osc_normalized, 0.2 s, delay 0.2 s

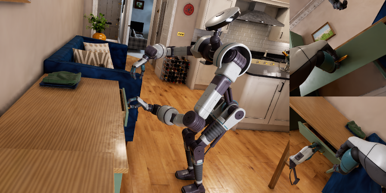R 611 -266 930, -6 1 -100, 96 26 -6, 31, tips 21 32 153, 30 83 154, 6 83 154. L 687 -111 723, 90 -2 -43, -43 1 -90, 0, tips 20 -54 151, 30 -65 152, 6 -63 150. Base. Camera 921 1496 1436, -21 -91 -35, -97 16 15

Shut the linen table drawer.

[0.000, 0.000, 0.000, 0.000, 0.000, 0.000, 0.49, 0.000, 0.000, 0.000, 0.000, 0.000, 0.000, 0.000, 0.000, 0.000, 0.031, 0.001, 0.000, 0.000, 0.000, 0.000, 1.00, 0.000, 0.000, 0.000, 0.000, 0.000, 0.000, 0.000, 0.000, 0.000, 0.000, 0.000, 0.000]
